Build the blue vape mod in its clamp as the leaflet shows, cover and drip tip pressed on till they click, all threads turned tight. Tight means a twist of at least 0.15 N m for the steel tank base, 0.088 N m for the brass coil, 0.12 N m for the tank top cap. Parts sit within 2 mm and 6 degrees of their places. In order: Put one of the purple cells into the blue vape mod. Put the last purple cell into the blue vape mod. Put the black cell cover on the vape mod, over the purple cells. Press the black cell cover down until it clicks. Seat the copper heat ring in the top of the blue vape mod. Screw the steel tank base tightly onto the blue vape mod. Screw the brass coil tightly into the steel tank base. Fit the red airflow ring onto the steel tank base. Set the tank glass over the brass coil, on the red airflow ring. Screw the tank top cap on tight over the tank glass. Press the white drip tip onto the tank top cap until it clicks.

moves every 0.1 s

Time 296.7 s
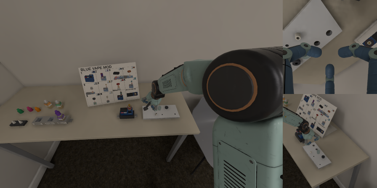C543 R512634368487591540461458582035t500475633i522513633m478513632e539524280

R530514510478500493500
R528515509479500492500
R527517509481500493500
R520518507487500496500
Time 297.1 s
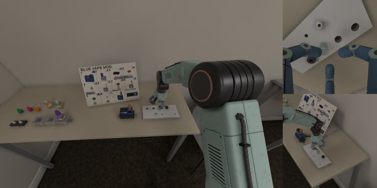C543 R526641371497600509458491590035t500475633i522513633m478513632e541536294

R513517503494500498500
R506510501
hold
hold
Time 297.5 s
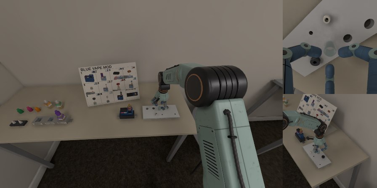C543 R531647373500600500458500591035t500475633i522513633m478513632e541540298

R499504499
R499509499
R499514499
R500515499
